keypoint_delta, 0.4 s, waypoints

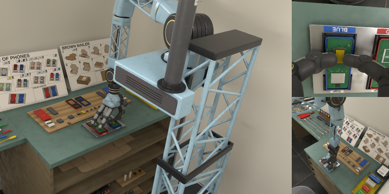R -54 994 1456, 5 99 -16, -72 -7 -69, 8, tips 0 -17 158, 30 117 163, 0 14 160, -30 120 161. Camera 1022, 7 49 87, 99 -13 0

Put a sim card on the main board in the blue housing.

R501502500496499498503500504t500501500i500505495m500499500r500501500
